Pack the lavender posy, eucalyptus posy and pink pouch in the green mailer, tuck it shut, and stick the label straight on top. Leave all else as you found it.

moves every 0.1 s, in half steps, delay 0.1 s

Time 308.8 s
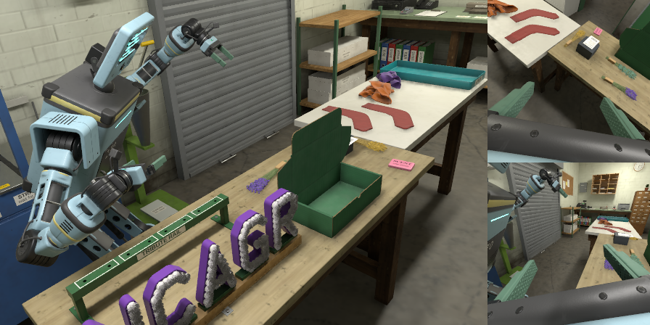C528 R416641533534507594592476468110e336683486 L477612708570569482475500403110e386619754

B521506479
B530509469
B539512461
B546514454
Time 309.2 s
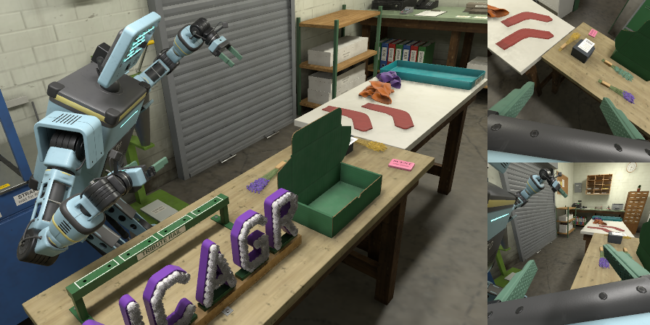C528 R419640529540507591590476463110e336683488 L490612701569568478469500405110e402619753

B553515447
B558515441
B562516438
B564517436
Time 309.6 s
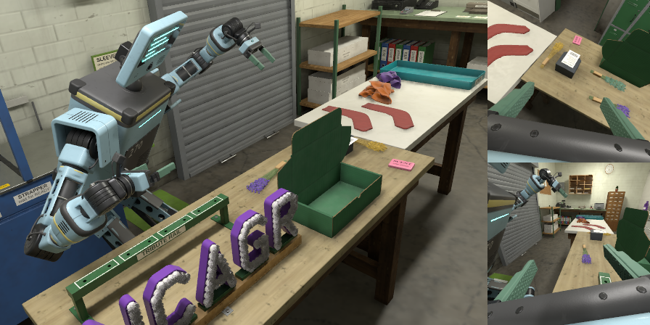C528 R427640521554507584583476449110e339683492 L525612678565568467454500411110e447619743

R500500500 B564517435
B563516436
B561516439
B557515443
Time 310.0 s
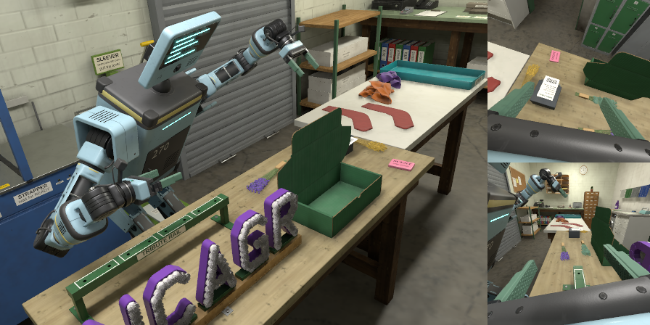C528 R436640507570507571571476434110e344683497 L564613642557569454437500422110e499619722

B551514448
B544512454
B537510462
B528508471
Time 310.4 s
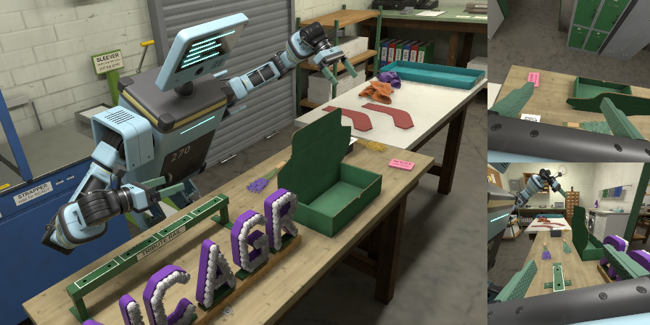C528 R441641495580507559559476423110e348683500 L589613607548569446426500433110e538619696

B519506481
B509503491
hold
hold
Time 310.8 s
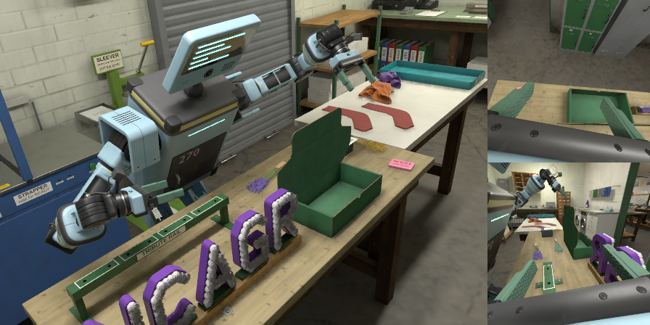C528 R443641490584507554554476419110e350683501 L597613592545569443421500438110e552619685

hold
hold
hold
hold
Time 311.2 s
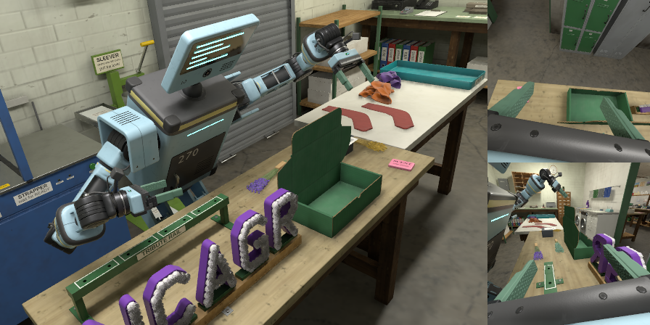C528 R442640490584507554554476419110e350683501 L596612593545569443421500438110e552619685

hold
L492500499500490506460
L483498499500478513460
L477496498503472516460
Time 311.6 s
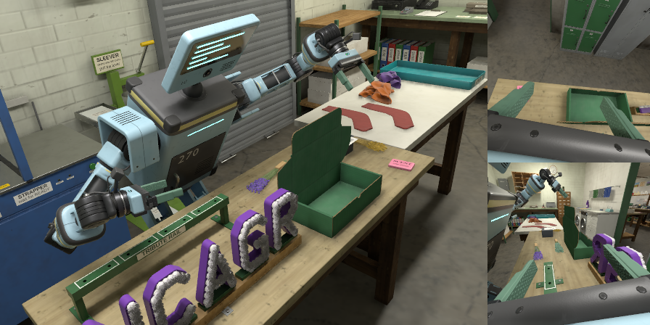C528 R442640490584507554554476419110e350683501 L596612593546569444423499436105e552618685

L475498498501470517460e512486474
L473498499500468518464
L473500499501468520500
L470498499503468519500
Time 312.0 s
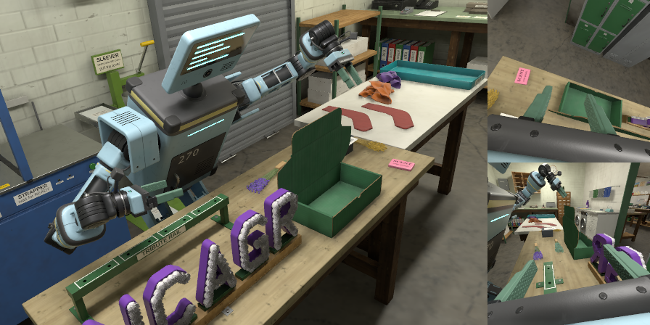C528 R442641490584507554554476419110e350683501 L590612593548576455441490420047e554615680

L470498499503466519500
L472496498501466520500
L473496499501468520500
L472498498503468519500
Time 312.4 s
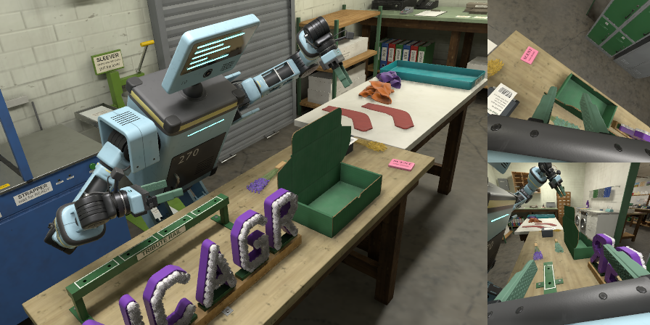C528 R442640490584507554554476419110e350683501 L584611592546583468465484408040e556610673

L470498499501468517500
L469498497500468518500
L471498496501468520500
L471500493501468520500
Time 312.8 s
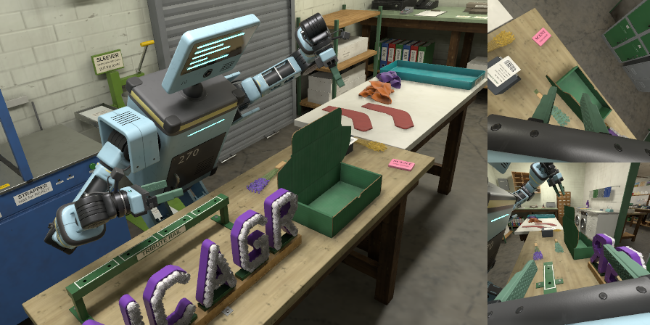C528 R442640490584507554554476419110e350683501 L577610592541589479491481402040e557606667

L469502492503468519500
L468502490503466519500e498474476
L467502486501466520500e493468480
L467504483500468518500e493472480
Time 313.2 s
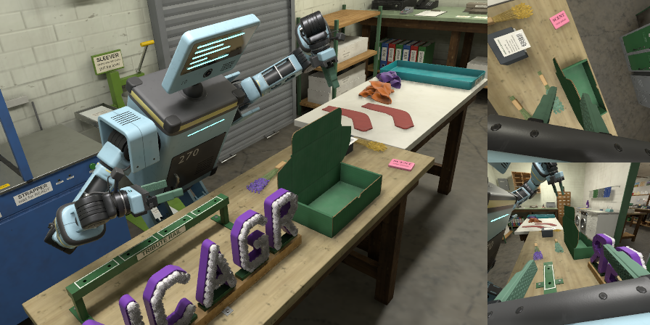C528 R442640490584507554554476419110e350683501 L571611590531594489519483403040e558601661

L468506477500468518500e497480474
L467508473501468520500e499482467
L467512467501468520500
L465518459500468518500
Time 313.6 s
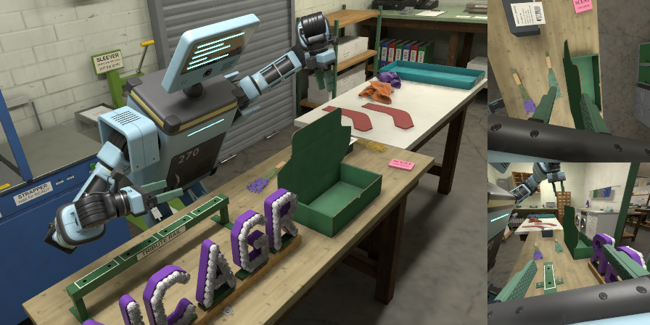C528 R442640490584507554554476419110e350683501 L563612585519598496544488411040e557596655

L465522449501468517500
L467528436501470517500
L471534428500476516500e498490444
L479532434499482511500e494488453
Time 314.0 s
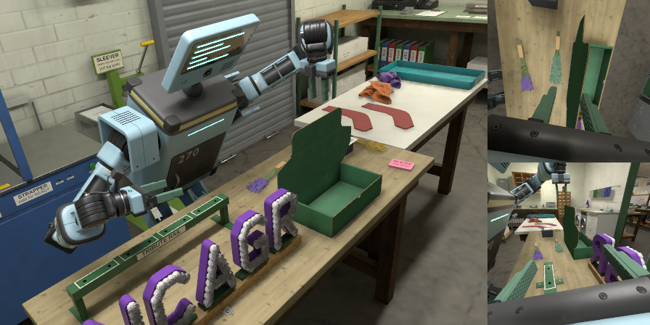C528 R442640490584507554554476419110e350683501 L556617574506600500566496425040e557594644

L486522452501488507500
L492512475500494503500
hold
L500500500
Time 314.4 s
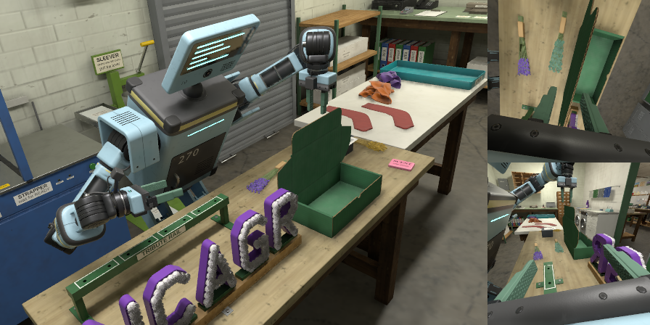C528 R442640490584507554554476419110e350683501 L552622563500600500573500432040e556592636

hold
L500504497
L502520490
L506538482500502500500
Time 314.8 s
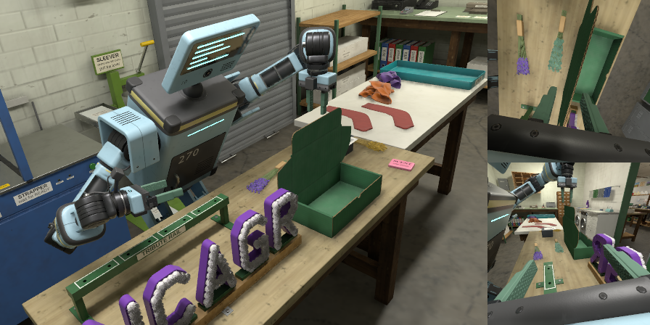C528 R442640490584507554554476419110e350683501 L552622563500600500573500432040e557593636

L506554485
L503564495
L500568500
L498568501
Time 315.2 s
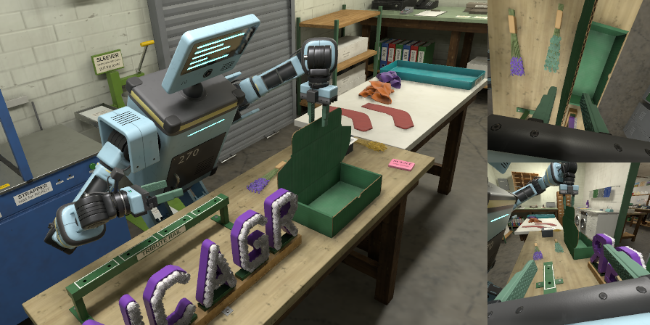C528 R442640490584507554554476419110e350683501 L553634560500600500572500431040e559597635

L500558500
L500544500
L501522502
hold
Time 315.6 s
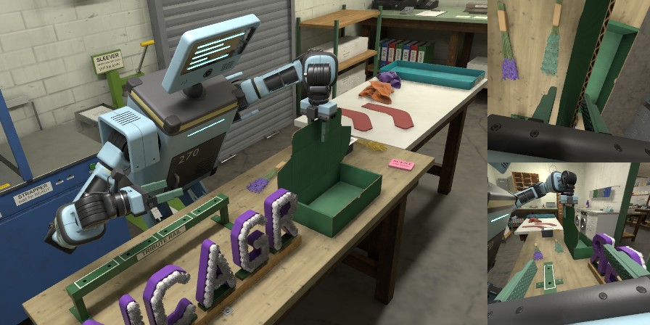C528 R442640490584507554554476419110e350683501 L553646560501600500572500431040e561603636

L500500500
L499500498500500500460
hold
hold
